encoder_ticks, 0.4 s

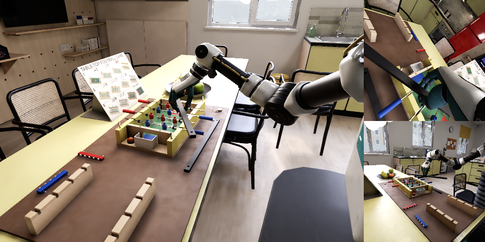R joints 35 41 80 58 -85 -41, 550 -459 923, 5 -8 -100, 81 59 -1, 15, tips 15 33 124, 24 62 125, 7 63 126, -10 42 56, -22 42 51. Torso joints 335. Base. Camera 160 289 1286, 41 -79 -45, -89 -46 0
2452,2520,2963,2711,1085,1579,15,15,33,124,24,62,125,7,63,126,-10,42,56,-22,42,51,335,0,0,2048

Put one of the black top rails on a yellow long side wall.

2472,2537,2862,2559,1220,1757,0,17,50,118,22,54,123,6,54,122,-11,42,56,-21,41,52,335,0,0,2048
